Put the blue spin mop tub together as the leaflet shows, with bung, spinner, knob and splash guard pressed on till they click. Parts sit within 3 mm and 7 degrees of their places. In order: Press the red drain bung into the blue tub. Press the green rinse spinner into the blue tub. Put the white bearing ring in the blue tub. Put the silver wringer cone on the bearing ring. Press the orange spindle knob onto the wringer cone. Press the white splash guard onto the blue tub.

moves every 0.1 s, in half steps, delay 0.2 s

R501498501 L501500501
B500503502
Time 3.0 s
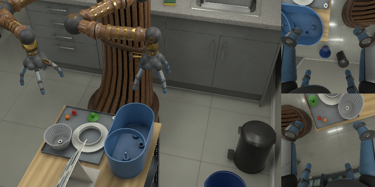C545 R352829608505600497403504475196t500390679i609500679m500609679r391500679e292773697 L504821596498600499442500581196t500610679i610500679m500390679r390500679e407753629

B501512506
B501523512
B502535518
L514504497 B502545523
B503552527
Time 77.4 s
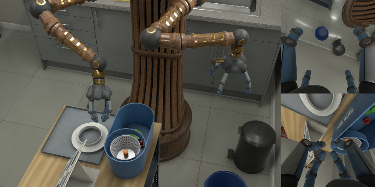C545 R434842547497588452584476452031t500475678i525500679m500525679r475500679e364736640 L606821588499600498423500564196t500610679i610500679m500390679r390500679e504753595

R442566544541500498500
R451562537541500498500
R463566531537500499500e514544477
R474574525528500499500e518554473
R482572516520500500500e518556476
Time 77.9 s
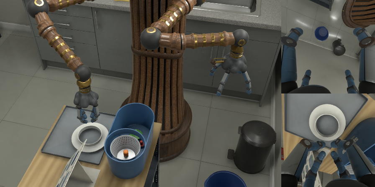C545 R417860561500599485584492447031t500475678i525500679m500525679r475500679e361738644 L606821587499600498423500564196t500610679i610500679m500390679r390500679e504753595

R493558507514500500500e522550474 Le497498503
R500534503510500501500
hold
hold
hold
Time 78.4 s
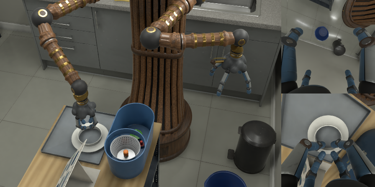C545 R413875564501600500584500446031t500475678i525500679m500525679r475500679e365749639 L606821587499600498423500564196t500610679i610500679m500390679r390500679e504752595

hold
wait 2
R504498501
R504498501
hold
hold
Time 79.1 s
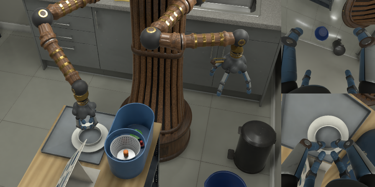C545 R414875564500600500584500446031t500475678i525500679m500525679r475500679e365750639 L606821587499600498423500564196t500610679i610500679m500390679r390500679e504752595

R500506500t500496500i504500500m500504500r496500500
R500516500t500491500i509500500m500510500r491500500
R501522501t500486500i514500500m500515500r486500500
R501526501t500483500i517500500m500517500r483500500
R501532501t500483500i519500500m500518500r481500500
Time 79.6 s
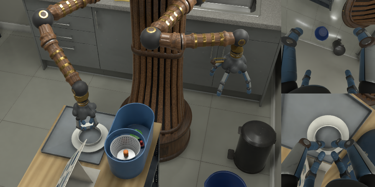C545 R414877564500600500584500446038t500471678i528500679m500528678r471500679e365751638 L606821587499600498423500564196t500610679i610500679m500390679r390500679e504752595

R501538501t500483500i519500500m500519500r481500500e511528491
R501540501t500483500i519500500m500519500r481500500e514528488
R501538501t500482500i519500500m500519500r481500500
R504534501t500482500i519500500m500519500r481500500
R501530501t500482500i519500500m500519500r482500500
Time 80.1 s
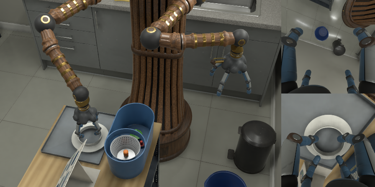C545 R413887563500600500584500446092t500444679i555500679m500555679r445500679e367758637 L606821587499600498423500564196t500610679i610500679m500390679r390500679e504752595

R501524501t500483500i518500500m500518500r482500500
R503520503t500488500i513500500m500513500r487500500
R500516503
R500514503
R503514503
